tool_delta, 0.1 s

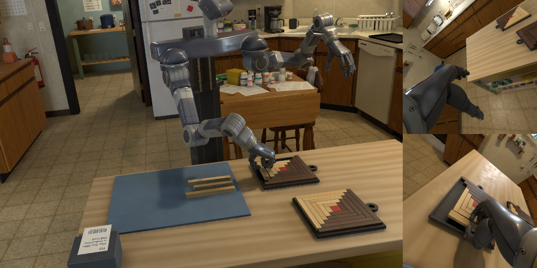R 180 670 1231, -2 100 8, 99 1 12, 4, tips 18 32 107, 18 59 107, 7 44 66, -10 42 59, -21 40 54. L 568 413 1611, 0 100 0, -42 0 91, 96, tips 15 12 123, 21 -106 124, 4 -106 125, -13 -107 122, -28 -104 102. Base. Camera 696, -3 38 92, 100 8 0

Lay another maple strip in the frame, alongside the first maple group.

R498503506500500500496t500503499i500496498m500500500r500500500l500500500 L500500500 B500500500
